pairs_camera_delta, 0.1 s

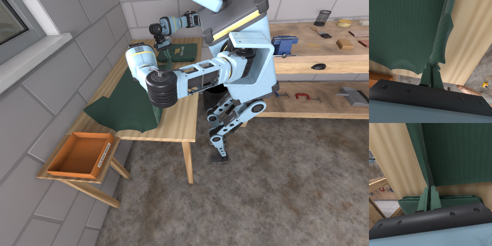R -123 -518 1205, 37 62 70, -92 15 36, 5. L -190 -173 831, 7 69 72, 99 5 -14, 4. Base. Camera 1481, -8 -63 -77

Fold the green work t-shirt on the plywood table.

R: position x=-14 y=+2 z=+4 rotation rx=-0.2 ry=+2.9 rz=-2.4 grip=+1 | L: position x=-30 y=+5 z=+11 rotation rx=+1.1 ry=-0.1 rz=+0.0 grip=+2
